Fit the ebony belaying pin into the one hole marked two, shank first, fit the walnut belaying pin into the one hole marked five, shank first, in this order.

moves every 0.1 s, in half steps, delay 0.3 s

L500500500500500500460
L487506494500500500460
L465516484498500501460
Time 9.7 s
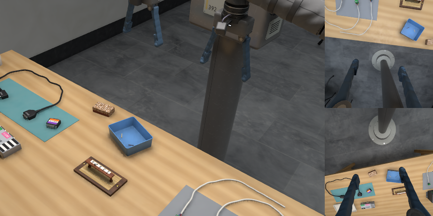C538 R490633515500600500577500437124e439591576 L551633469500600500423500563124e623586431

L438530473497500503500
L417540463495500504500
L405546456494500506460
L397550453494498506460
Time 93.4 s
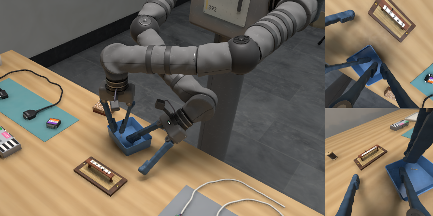C538 R488695442425560474467499594124e491629524 L474688463500600500401500513008e556610454

L500500500500500500496
hold
L500500500
hold
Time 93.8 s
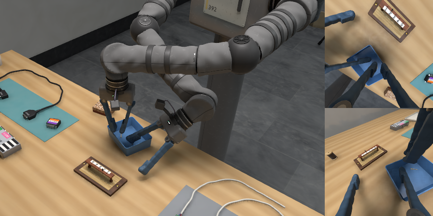C538 R488695442425560474467499594124e491629524 L474688463500600500401500513011e556610454

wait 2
R501504502500502500500
R499508503
R501508502
hold
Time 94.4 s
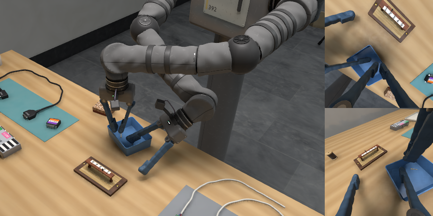C538 R488695442425560474467499594124e491629524 L474688463500600500401500513004e556610454

hold
R500500500
hold
hold
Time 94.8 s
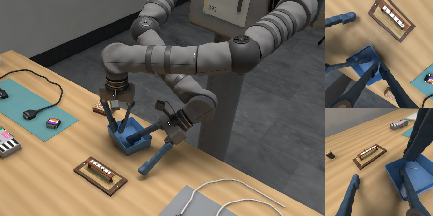C538 R488697443424560475468499595124e492630524 L474688463500600500401500513004e556610454

hold
R500504500
R500506500
R500508500
R500506500
R500504500
R500504500
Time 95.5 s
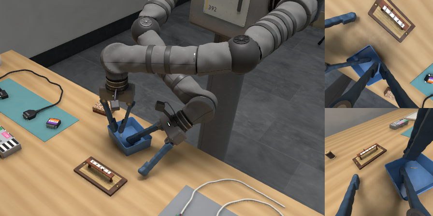C538 R488697443424560475468499595124e492630524 L474688463500600500401500513004e556610454

hold
hold
hold
hold
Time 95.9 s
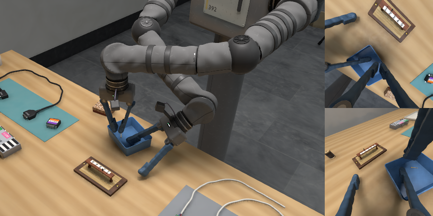C538 R488698443424560475467499595124e492630524 L474688463500600500401500513004e556610454

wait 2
R499502498
hold
R499502496
hold
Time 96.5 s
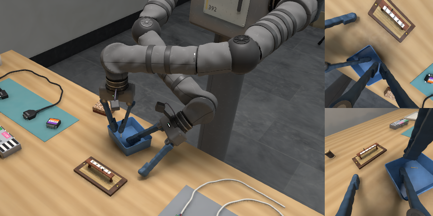C538 R488698443424560475467499595124e493630524 L474688463500600500401500513004e556610454

hold
hold
R500502500
hold
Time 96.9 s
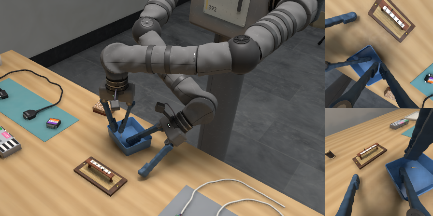C538 R488698442424560475467499595124e493630524 L474688463500600500401500513004e556610454

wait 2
L515502506500500500507
L529504511e527512480
L548508517
L556512521
L551520519
L536528513
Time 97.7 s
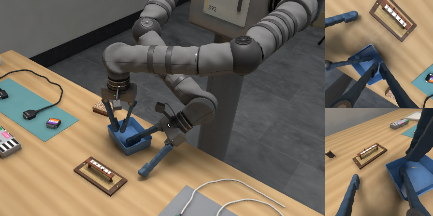C538 R488698442424560475467499595124e493630524 L476688464500600500401500513004e558611452

L520534504
L508536497
L503534497
L501528497
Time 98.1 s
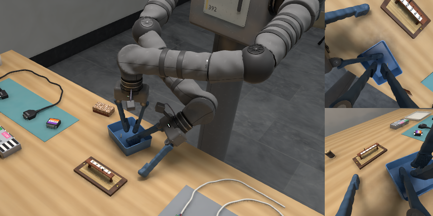C538 R488698442424560475467499594124e493630524 L485692467500600499401500513011e565614447

L502516499
L500508500
L500502500
hold
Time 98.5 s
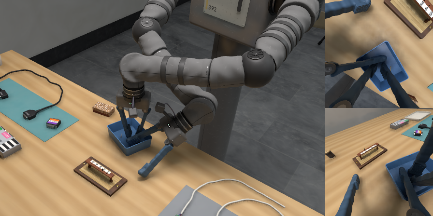C538 R488698442424560475467499594124e493630524 L486697467500600500401500513011e566617448

hold
hold
hold
hold
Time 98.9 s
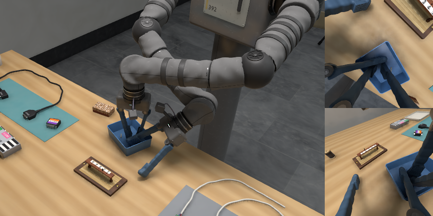C538 R488698442424560475467499594124e493630524 L486698467500600500401500513011e566617448

L500502500500500500496
L502502499
hold
L502502499
L500504500
hold
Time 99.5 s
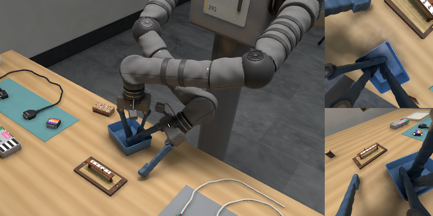C538 R488698442424560475467499595124e493630524 L486699467500600500401500513004e566618448

L500504500
hold
L500504500
hold
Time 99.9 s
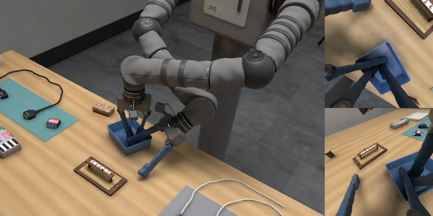C538 R488698442424560475467499594124e493630524 L486699467500600500401500513004e566618448

hold
L500502500
hold
hold
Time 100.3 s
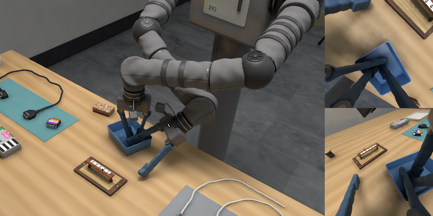C538 R488698442424560475467499595124e493630524 L486700467500600500401500513004e566618448

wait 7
L499500498500498500500
L497500499500494500500
hold
hold
hold
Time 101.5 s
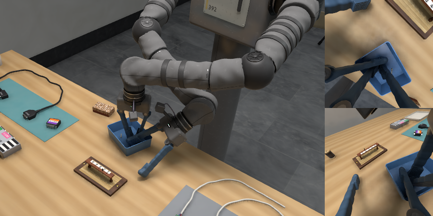C538 R488698442424560475467499595124e493630524 L486700467500600500401500513004e566618448

hold
hold
hold
L500500500500500500505
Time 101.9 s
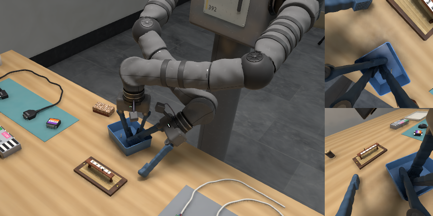C538 R488698442424560475467499595124e493630524 L486700467500600500401500510004e566618448

hold
hold
hold
hold
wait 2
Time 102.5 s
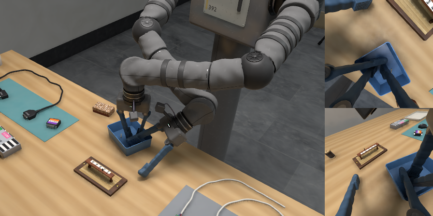C538 R488698442424560475467499595124e493630524 L486700467500600500401500510008e566618448

hold
L499500498500502500503
L501500497500504500503
L501500497500504500503
L502500499500502500503
L500500500500500500497
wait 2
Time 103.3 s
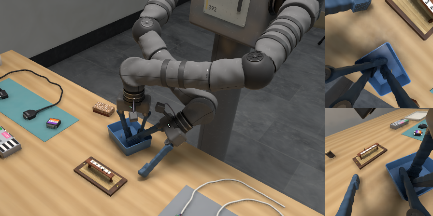C538 R488698442424560475467499595124e493630524 L486700466500600500401500512011e566618448

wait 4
L501502502
hold
L499502503
hold
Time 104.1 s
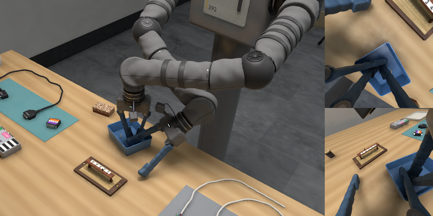C538 R488698442424560475467499595124e493630524 L486700466500600500401500512004e566618448

hold
hold
hold
hold
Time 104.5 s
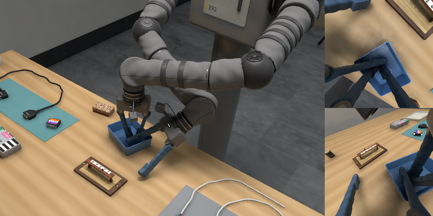C538 R488698442424560475467499595124e493630524 L486700467500600500401500512004e566618448

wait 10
L502500499
hold
hold
hold
hold
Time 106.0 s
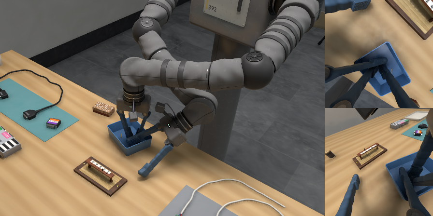C538 R488698442424560475467499595124e493630524 L486700467500600500401500512004e566618448

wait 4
L500502500500502500500
L500502500500504500500
hold
hold
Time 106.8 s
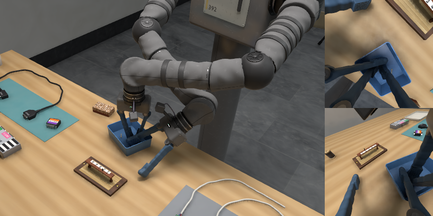C538 R488698442424560475467499595124e493630524 L486700466500600500401500512004e566618448

hold
hold
hold
L500502500
L500502500500500500495
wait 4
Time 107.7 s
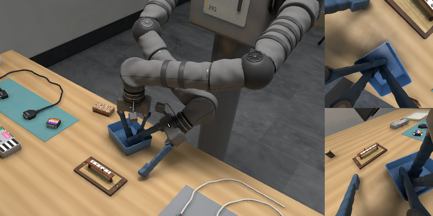C538 R488698442424560475467499595124e493630524 L486701467500600500401500514004e566618448

hold
R500500500
R500498500e497492497
R500494500 L500498500
R499490498 L500496500
R499486496 L500494500
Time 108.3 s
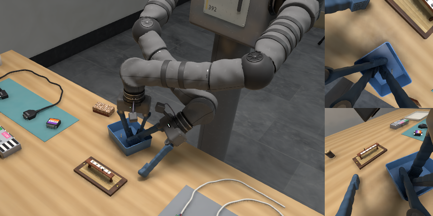C538 R488698442424560475467499595124e493630524 L486701467500600500401500514002e566618448

R497480492 L500492500
R498474488 L500490500
R499470484 L500488500
R497468480 L500488500
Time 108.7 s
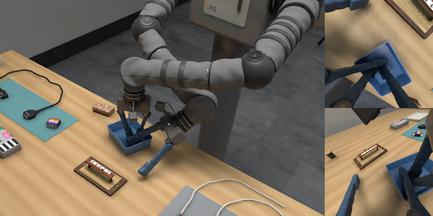C538 R488696442424560474467499595124e492629523 L486700467500600500401500514002e566618448

R497468478 L500490500
R497472478 L500492500
R498480482
R500488487
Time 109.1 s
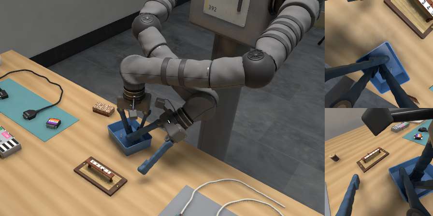C538 R488691439424560474468499595124e493626522 L486698467500600500401500514002e566617447

R500494494
hold
hold
hold
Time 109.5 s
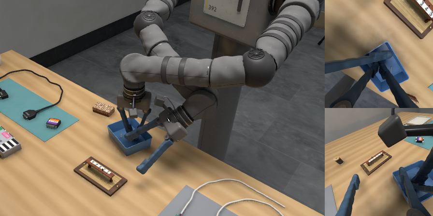C538 R487687436424560475468499595124e494624521 L486697467500600500401500514002e566616447

hold
R510498503 L500492500
R521494506 L500482500500498500500
R533490510 L497468499500484500500
R540488512500498500500 L494458500500468500500
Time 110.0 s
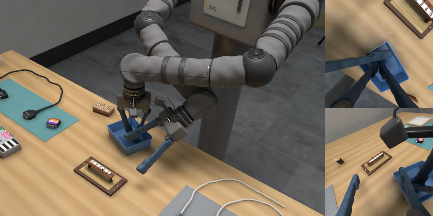C538 R487687436424560474468499595124e495624521 L486697467500600500401500514002e566616447

R546488516500488500500 L489452499502458499500
R549486521500476500500 L487450498500454500500e492486503
R550486529500468500500 L485458493500454500500
R549484538500464500500e443482519 L482468491500454500500
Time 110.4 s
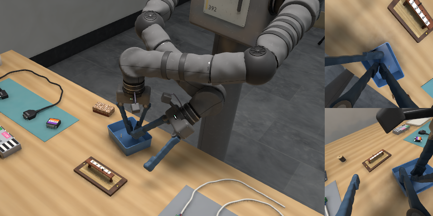C538 R493685437425560474467500594124e495624520 L486691466500600500400500502002e566614447

R548486547500464500500 L481482487500454500500
R540486554500464500500 L478492484500454500500
R532488563502464499500 L476500479500454500500
R521488569502464499500 L475502477500454500500
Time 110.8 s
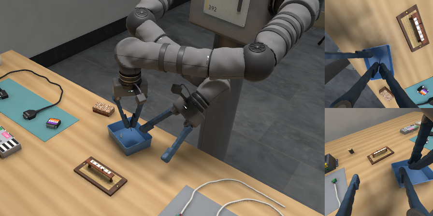C538 R502683443431560459449500586124e488623523 L483684465500600500404500473002e564612447

R507488576500464500500 L475500475500454500500
R492490581500464500500 L472500474498454501500
R474490585500464500500 L471500472498454501500
R460492588503464501500 L470500468500454500500
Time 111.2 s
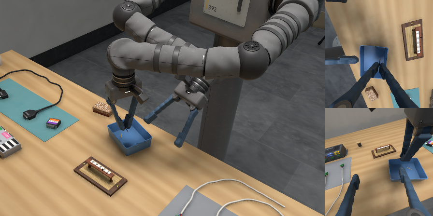C538 R508680454443560444430500572124e476620529 L479684462500600500415500447002e561612450

R446494588503464501500 L469498466501454504500
R432494587500464500500 L469498464504454507500
R420494582500464500500e401434642 L469498464506458513500
R415494578500464500500e410426658 L471496464508462518500
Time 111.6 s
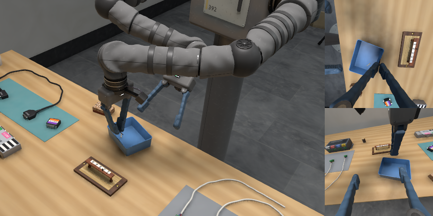C538 R503678469456560433416500554124e460615541 L473684456500600501434501425002e557612453

R415496571502464499500e427428669 L473496463509464520500
R416496565502464499500e441456687 L473494463510464522500
R423496554502468499500e461484682 L471494464508464523500
R435498544499476498500e478496653 L473496463506466523500
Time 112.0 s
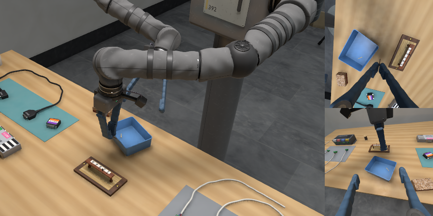C538 R489677484472560425406500535124e443605565 L468683450492600504455500411002e556614455

R460498526499486498500e492496594 L475494464507472527500e537540483
R481500513 L476494468507478533500
R496500501500498500500 L478492467507482538500
L479492469505484540500
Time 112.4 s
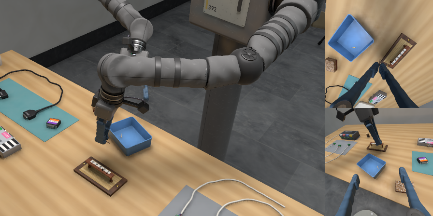C538 R476677493486560421402500517124e435600596 L463682444478597506475500403002e560618452

R500500500 L480492471506486542500
L482492472504486543500
L485492474503486541500
L485492475502484542500
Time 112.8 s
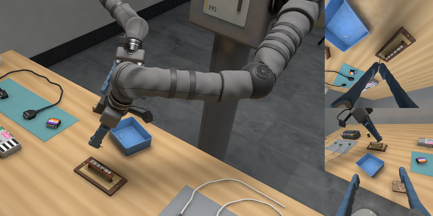C538 R475677494488560421401500515124e435599602 L459681438456590506486500401002e568627449

L488494479502484542500
L491494480502484542500
L494494483499486540500
L495496485499486540500
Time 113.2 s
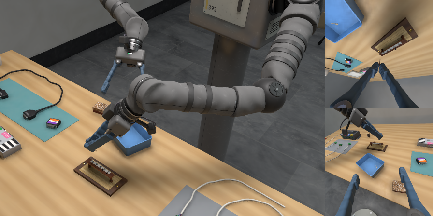C538 R475677494488560421401500516124e435599602 L456679434435576503496500400002e579637448

L498500488497486541500
L501504491497484541500
L504512494495484542500
L506520498495484540500
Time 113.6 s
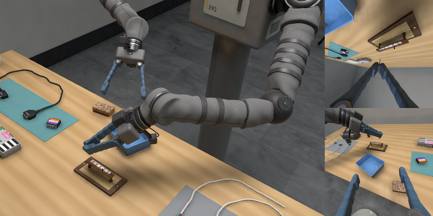C538 R475677494488560421401500516124e435599602 L455678431418558497504500400002e588649451

L506524500495486534500
L504526501496490527500
L504522501497494516500
L502518499
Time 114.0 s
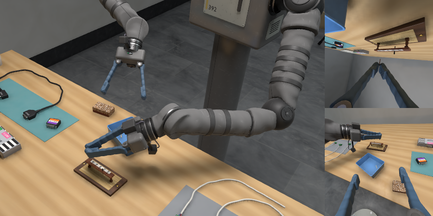C538 R475677494488560421401500516124e435599602 L456681429408536487514500401002e595662460

hold
hold
hold
hold
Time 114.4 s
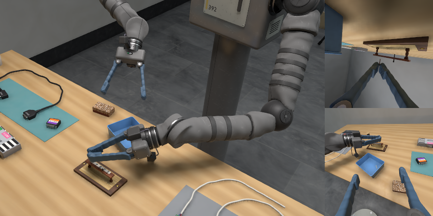C538 R475677494488560421401500516124e435599601 L456684429405527483517500401002e598668466

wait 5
R486502484494494500500
R471504465485488501500
R452508445477482501500
R443510433473476501500
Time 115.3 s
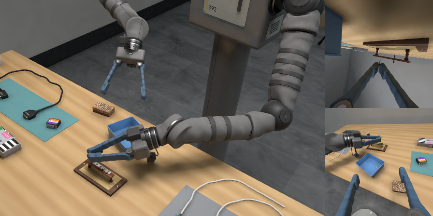C538 R475677494488560421401500516124e435599601 L456684429405527483517500401002e597668466

R442510423469474502500
R445512419468472500500
R458516421470474500500
R469518422474478498500
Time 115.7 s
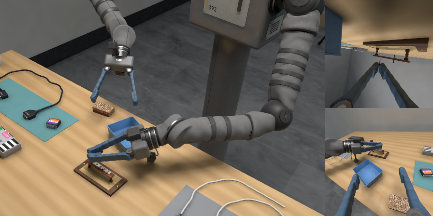C538 R467678484497549413400501504124e435604604 L456684429405527483517500401002e597668466

R480518424478480497500
R484516429480484498500
R483518438482486498500
R484518440482488498500
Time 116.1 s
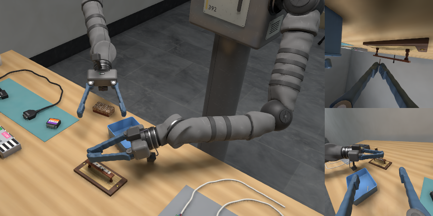C538 R460680469511533406401501488124e438621605 L456684429405527483517500401002e597668466

R486516439482488496500
R488514441482488496500
R494510458486492496500
R497506478
